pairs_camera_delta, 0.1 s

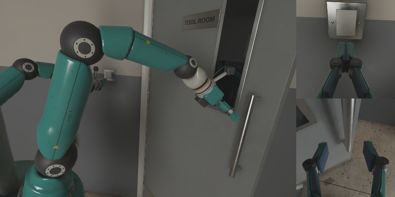R 280 51 548, 72 63 29, 12 30 -95, 60. L -308 -130 1111, 14 -28 95, 99 9 -12, 0. Camera 1400, 5 -95 -30

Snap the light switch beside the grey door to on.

R: position x=+3 y=+0 z=-1 rotation rx=+0.2 ry=+0.6 rz=-0.2 | L: position x=+3 y=+0 z=+2 rotation rx=+1.3 ry=+0.1 rz=-0.1
